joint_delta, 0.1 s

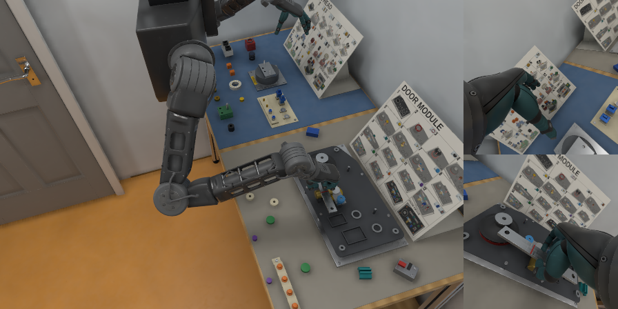R joints -28 31 22 129 40 -69 -2, 386 -390 105, 0 0 -100, 99 12 0, 10, tips 18 29 107, 18 63 108, 6 44 65, -10 41 57. L joints 6 42 -2 142 41 -96 25, 417 252 254, 0 0 -100, -98 20 0, 96, tips 15 12 123, 21 -106 124, 4 -106 125, -13 -107 122. Torso joints 465. Base. Camera 109 -1035 1097, 1 64 -77, 99 -10 -8

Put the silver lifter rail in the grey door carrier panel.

R620522420409487499497490t500511495i502487493m500500499 L499500501500500501500500 B500500500
